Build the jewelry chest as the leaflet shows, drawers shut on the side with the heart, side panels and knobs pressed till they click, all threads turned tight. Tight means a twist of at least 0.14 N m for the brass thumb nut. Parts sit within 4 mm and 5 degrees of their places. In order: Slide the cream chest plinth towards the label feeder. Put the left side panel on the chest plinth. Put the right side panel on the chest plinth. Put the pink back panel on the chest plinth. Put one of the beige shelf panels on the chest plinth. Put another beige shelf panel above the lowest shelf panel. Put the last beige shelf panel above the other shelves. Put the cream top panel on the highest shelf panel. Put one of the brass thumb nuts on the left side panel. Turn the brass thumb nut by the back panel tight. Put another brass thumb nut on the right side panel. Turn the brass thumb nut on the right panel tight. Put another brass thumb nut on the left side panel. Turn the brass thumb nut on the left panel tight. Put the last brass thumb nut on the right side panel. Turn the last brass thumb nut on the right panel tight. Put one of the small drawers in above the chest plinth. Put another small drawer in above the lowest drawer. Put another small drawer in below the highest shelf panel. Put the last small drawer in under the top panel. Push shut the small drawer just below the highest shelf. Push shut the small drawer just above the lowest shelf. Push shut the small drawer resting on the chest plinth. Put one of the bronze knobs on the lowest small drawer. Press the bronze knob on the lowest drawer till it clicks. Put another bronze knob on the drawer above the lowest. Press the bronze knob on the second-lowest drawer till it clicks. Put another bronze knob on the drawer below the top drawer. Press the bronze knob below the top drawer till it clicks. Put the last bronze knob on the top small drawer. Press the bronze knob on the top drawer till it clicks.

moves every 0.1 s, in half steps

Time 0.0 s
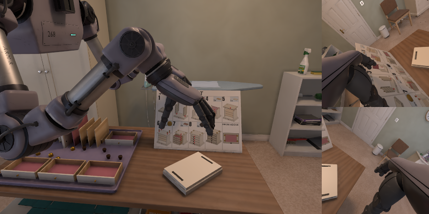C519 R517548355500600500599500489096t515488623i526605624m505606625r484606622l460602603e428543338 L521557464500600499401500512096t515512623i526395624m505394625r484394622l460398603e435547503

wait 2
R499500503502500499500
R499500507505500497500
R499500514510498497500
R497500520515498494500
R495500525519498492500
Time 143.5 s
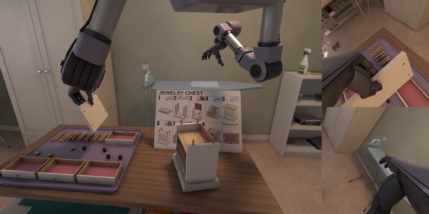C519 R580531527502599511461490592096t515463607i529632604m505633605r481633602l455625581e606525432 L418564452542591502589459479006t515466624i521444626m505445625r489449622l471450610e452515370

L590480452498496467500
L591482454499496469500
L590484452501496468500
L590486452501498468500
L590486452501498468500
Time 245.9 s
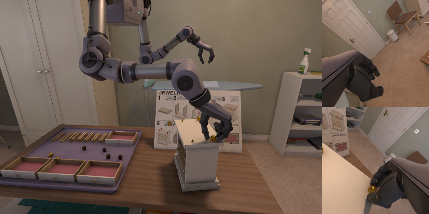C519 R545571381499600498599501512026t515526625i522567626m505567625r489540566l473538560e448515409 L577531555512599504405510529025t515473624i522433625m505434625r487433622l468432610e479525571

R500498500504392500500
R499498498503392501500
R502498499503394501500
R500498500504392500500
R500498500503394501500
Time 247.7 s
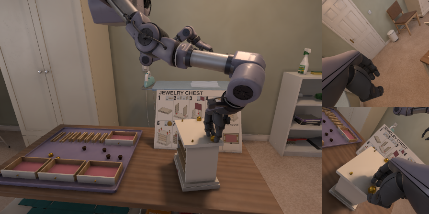C519 R545570381500600500480500598026t515527625i522567626m505567625r489540566l473538560e496497407 L577531555512599504405510529025t515473624i522433625m505434625r487433622l468432610e479525571

hold
R500504500500502500500t500503499i500496499m500499500
R500508500500504500500t500506499i499493499m500495500
R500506500500504500500t500505500
R500502500500504500500i500496500m500495500
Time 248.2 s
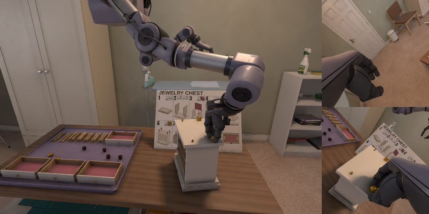C519 R545571381500600500482500598016t515531624i522561625m505563625r489540566l473538560e496497407 L577531555512599504405510529025t515473624i522433625m505434625r487433622l468432610e479525571

R500500500500504500500t500498500i500496500m500495500
R500502500500512500500i500496500m500495500
R500502500500548500500i500501500m500495500
R499502498500590500500t500507499i500498499m500498499r500500499l500500499
R497502499500610500500t501514497i500494498m500496497r500500497l500500497
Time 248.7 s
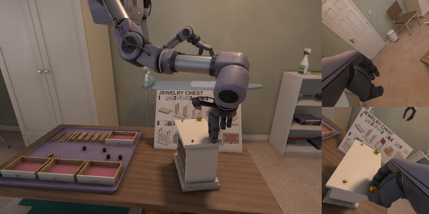C519 R545572381499600499517501599015t515530624i522560625m505559626r489540566l473538559e483503404 L577531556512599504405510529025t515473624i522433625m505434625r487433622l468432610e479525571

R498502501501612497500t502519495i499491497m500494496
R498500501501616497500t502516495m500492496r500500497l500500497
R501500502501616497500i499491497r500500497l500500498
R501500502501618497500l500500498
R501500502499616498500r500500497l500500498
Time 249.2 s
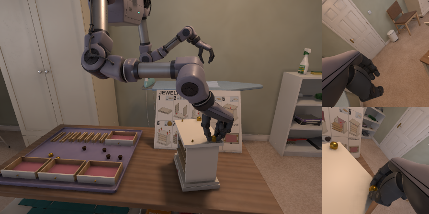C519 R545572382499600500593501536011t515533624i522559625m505559625r489540561l473538555e452513405 L577531556512599504405510529025t515473624i522433625m505434625r487433622l468432610e479525571

R501500502499614498500l500501498
R503500501499614498500r500501497l500501498
R502500499497614499500
R502500499497614499500r500501498l500501498
R502500499497614499500
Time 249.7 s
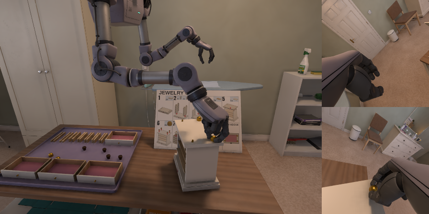C519 R545572382500600501572501431011t515533624i522559625m505559625r488541557l472539552e450522427 L577531556512599504405510529025t515473624i522433625m505434625r487433622l468432610e479525571

R502500499498616501500
R502500499496618502500r500501499l500501499
R502500499497616504500
R500500500499616503500
R499500498499614503500
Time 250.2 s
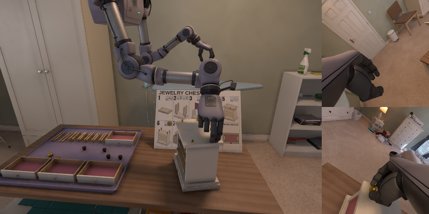C519 R545572381501600501476501403011t514533624i521559625m505559625r488542556l472540551e473521438 L577531555512599504405510529025t515473624i522433625m505434625r487433622l468432610e479525570

R499500498499616503500
R500500500499616503500
R498500501499616503500t504516495m500492497r500501500
R498500501499608503500
R498498501501568502500
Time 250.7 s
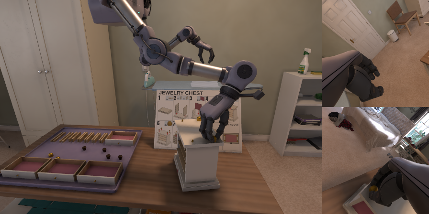C519 R545572381501600499406500467011t514533624i521559625m505559625r488543556l472540551e499507431 L577531555512599504405510529025t515473624i522433625m505434625r487433622l468432610e479525570

R498498501501528502500
hold
Rt503511497i499494498m500495498
Rt502508498i500496499m500497499
Rt501503499i500498499m500499499
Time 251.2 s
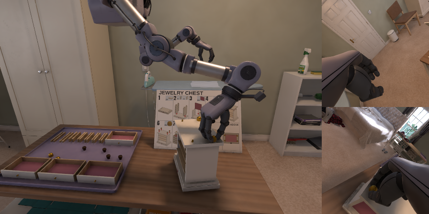C519 R545572381500600500404500472012t515532624i522559625m505559625r488543556l472540551e502504429 L577531556512599504405510529025t515473624i522433625m505434625r487433622l468432610e479525571

R500498500500502500500t499500500i500500499m500500499
R500496500500504500500t499500500i500501500m500501500
R500494500500498500500t500499500
R502496499500460500500i500501500m500501500
R502500499500418500500t500497500i500502500m500503500
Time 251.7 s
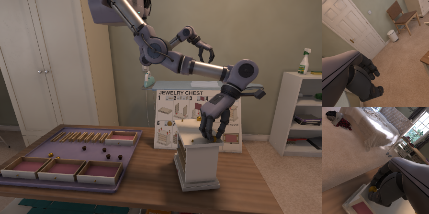C519 R545571381500600500410500455016t515531624i522561625m505562626r488543556l472540551e500506430 L577531555512599504405510529025t515473624i522433625m505434625r487433622l468432610e479525571

R499502503500398500500t500496500i501505500m500506499r500499503l500499502
R499500503500392500500r500498506l500499504
R501500502500390500500i500503500r500497507l500499504
R501500502499390498500i500502500m500501500r500498506l500499505
R499500503499392498500r500499504l500499504
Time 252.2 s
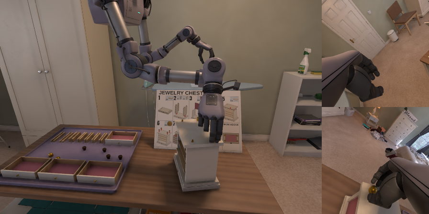C519 R545571381500600501486501401025t515527624i522567625m505567625r489540564l473539556e476520438 L577531556512599504405510529025t515473624i522433625m505434625r487433622l468432610e479525571

R498500501499394498500l500499504
R498500501499390498500
R498498501499398498500r500500501
R501498502499434498500
hold
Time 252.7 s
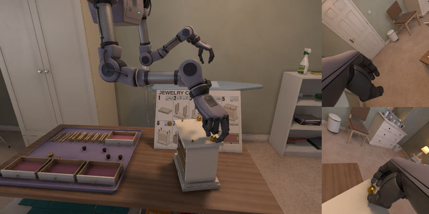C519 R545570381499600499560500420025t515527624i522567625m505567625r489540566l473538559e456524433 L577531555512599504405510529025t515473624i522433625m505434625r487433622l468432610e479525571

R501500502501496497500
hold
R499502498t500502500i500498500m500499500
R503504501t500505500i500495500m500496500
R501506502500504500500
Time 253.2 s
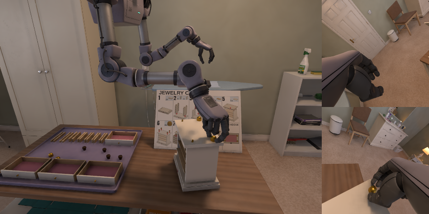C519 R545571382500600500560500420020t515530624i522564625m505565625r489540566l473538559e455524433 L577531555512599504405510529025t515473624i522433625m505434625r487433622l468432610e479525571

Rt500504500i500495500m500496500
R500504500500504500500t500504500i500495500m500496500
R502502499500504500500t500499500i500495500m500496500
R500502500500512500500t500499500i500499500m500496501
R500502500502546499500t501502499i500499499m500501500
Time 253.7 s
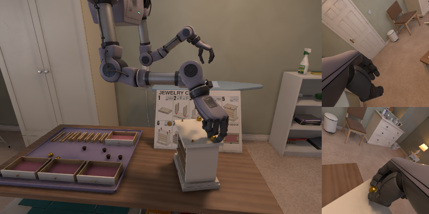C519 R545571381500600500552500415015t515530625i522560626m505560626r489540566l473538559e456524434 L577531555512599504405510529025t515473624i522433625m505434625r487433622l468432610e479525571

R500502500503584501500t501510498i500496499m500498499r500500499l500500499
R502502499501604502500t502516496i499492498m500495497r500500497l500500497
R500500500498610501500t502518494i499491497m500492496
R500500500498606501500m500492496r500500497l500500498
R499500498499608503500i499491497m500491497r500500497l500500498
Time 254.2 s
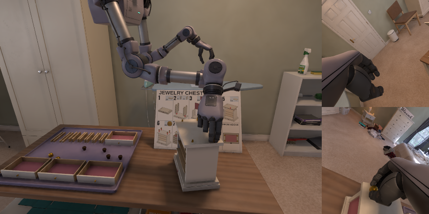C519 R546572381501600500462501407011t514534624i521558625m505560625r489540563l473538556e477520439 L577531556512599504405510529025t515473624i522433625m505434625r487433622l468432610e479525570

R499500498501610502500t503517495l500500498
R497500499501600502500r500500497l500500498
R498500501499564503500
Rt504517494m500492496r500501497l500501498
R498500501501504502500t504514495i499492497m500493496l500501498
